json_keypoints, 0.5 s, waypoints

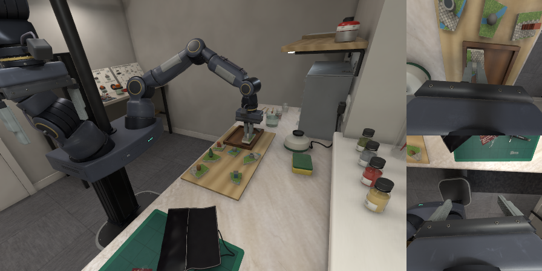R 313 -325 1118, 0 0 -100, 0 -100 0, 110. L 605 247 840, -1 0 -100, -99 13 1, 9. Base. Camera 762 -512 1253, -41 79 -47, 90 42 -9
{"right": {"points": [313.3, -325.3, 1237.6, 313.1, -260.3, 1117.6, 313.1, -390.3, 1117.6]}, "left": {"points": [606.2, 247.0, 959.8, 591.2, 248.9, 839.9, 619.7, 245.1, 839.7]}, "base": [0.0, 0.0, 0.000]}

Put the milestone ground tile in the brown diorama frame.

{"right": {"points": [313.3, -325.3, 1237.5, 313.2, -260.3, 1117.5, 313.2, -390.3, 1117.5]}, "left": {"points": [606.7, 247.0, 948.0, 596.0, 248.3, 828.1, 615.8, 245.7, 828.0]}, "base": [-0.1, 0.0, 0.000]}
